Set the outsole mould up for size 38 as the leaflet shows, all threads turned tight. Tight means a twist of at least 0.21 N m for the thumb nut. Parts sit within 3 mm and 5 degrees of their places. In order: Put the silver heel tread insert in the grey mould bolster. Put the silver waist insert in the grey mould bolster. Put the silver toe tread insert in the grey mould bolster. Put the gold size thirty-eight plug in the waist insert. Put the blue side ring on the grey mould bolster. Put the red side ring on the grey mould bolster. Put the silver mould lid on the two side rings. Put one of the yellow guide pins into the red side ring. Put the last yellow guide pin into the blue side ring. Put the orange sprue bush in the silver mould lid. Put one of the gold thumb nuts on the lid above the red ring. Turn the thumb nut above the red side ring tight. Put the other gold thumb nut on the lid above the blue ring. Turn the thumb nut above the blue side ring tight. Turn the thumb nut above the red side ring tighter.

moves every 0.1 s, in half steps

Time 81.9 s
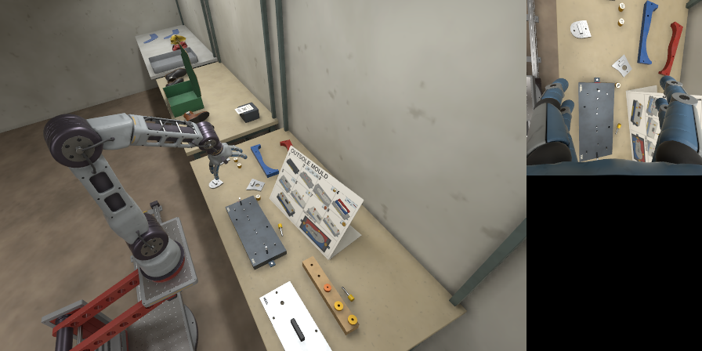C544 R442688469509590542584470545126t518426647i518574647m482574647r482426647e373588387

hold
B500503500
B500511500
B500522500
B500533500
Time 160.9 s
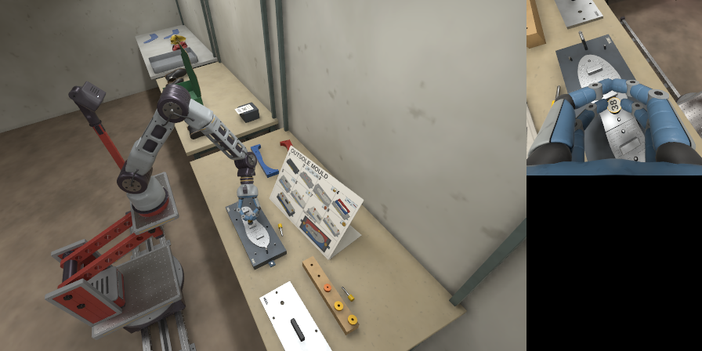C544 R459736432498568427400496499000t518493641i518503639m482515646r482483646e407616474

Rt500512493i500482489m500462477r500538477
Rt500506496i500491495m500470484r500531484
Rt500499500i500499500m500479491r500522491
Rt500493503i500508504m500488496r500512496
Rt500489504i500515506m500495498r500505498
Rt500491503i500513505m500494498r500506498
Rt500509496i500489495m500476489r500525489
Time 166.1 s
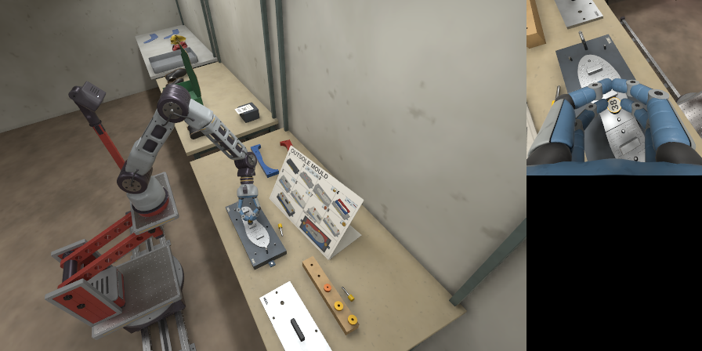C544 R459736432498568427400496499000t518491641i518504640m482516646r482483646e407616474

Rt500490504i500514506m500495499r500505499
Rt500494503i500509504m500492498r500508498
Rt500511496i500486493m500474488r500526488
Rt500526486i500466478m500458474r500542474
Rt500527484i500464474m500454467r500546468
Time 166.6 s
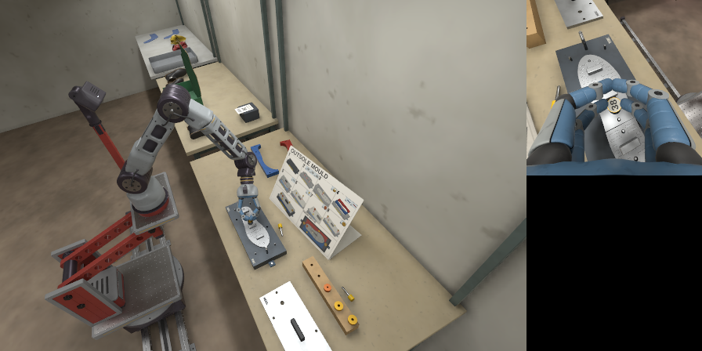C544 R459736432498568427400496499000t518493641i518503639m482515646r482483646e407616474

Rt500516490i500477485m500459473r500541474
Rt500510495i500486493m500466481r500534482
Rt500503498i500495498m500475488r500525488
Rt500496501i500504502m500484494r500516494
Rt500490503i500513505m500494498r500506498
Rt500491503i500513505m500495498r500506498
Rt500502499i500498499m500483493r500518493
Rt500519491i500475486m500466481r500535482
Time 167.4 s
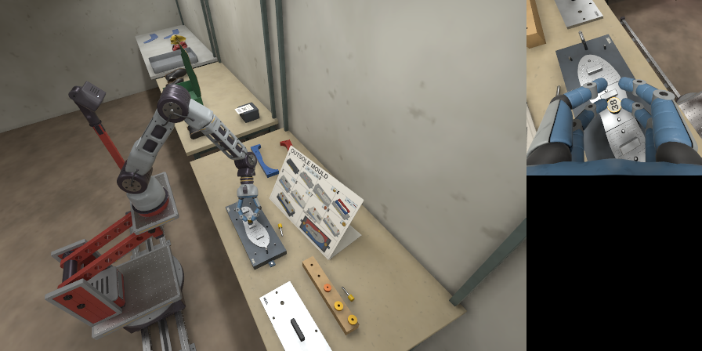C544 R459736432498568427400496499013t518484644i518513644m482517647r482482647e407616474

Rt500529484i500462473m500454468r500546469
Rt500520488i500472480m500455469r500545470
Rt500513493i500482489m500462478r500537478
Rt500506497i500490495m500470485r500529485
Rt500499500i500499500m500479491r500520491
Rt500493503i500508504m500489496r500511496
Rt500490504i500514506m500495499r500505499
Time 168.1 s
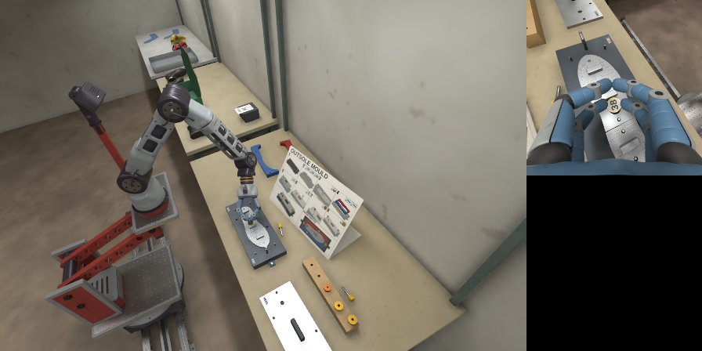C544 R459736432498568427400496499003t518488643i518507642m482517647r482482647e407616474

Rt500493503i500510505m500492498r500508498
Rt500510495i500487493m500474488r500526488
Rt500525486i500466478m500458474r500542474
Rt500527484i500464474m500454468r500546469
Rt500519489i500475482m500455469r500545470
Rt500512493i500483489m500462477r500538478
Rt500505497i500491495m500470485r500530485
Rt500499500i500500501m500479491r500521491
